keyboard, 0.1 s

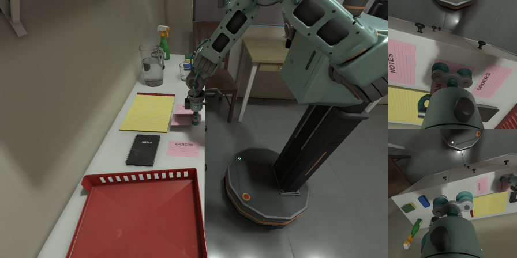R 149 201 889, 0 100 0, -5 0 -100, 40. L 22 500 582, 1 100 -1, -5 -1 -100, 0. Camera 545, 2 69 72, 100 -3 0

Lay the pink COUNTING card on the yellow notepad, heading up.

L> a10 w4
